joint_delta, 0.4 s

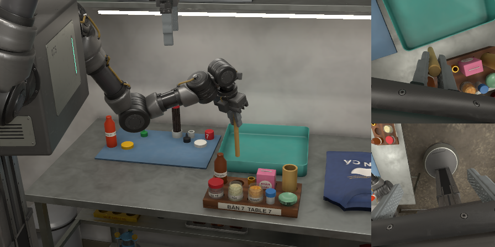R joints 157 -5 -119 99 -37 60 -154, 385 33 657, 0 0 -100, 0 -100 0, 110. L joints 18 19 6 96 18 -103 23, 532 492 213, 20 25 -95, 76 -65 -1, 15. Torso joints 923. Base. Camera 531 -1203 1004, -9 90 -42, 100 8 -5

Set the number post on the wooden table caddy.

R500500501500500500501500 L545446436457472514489494 B500500500
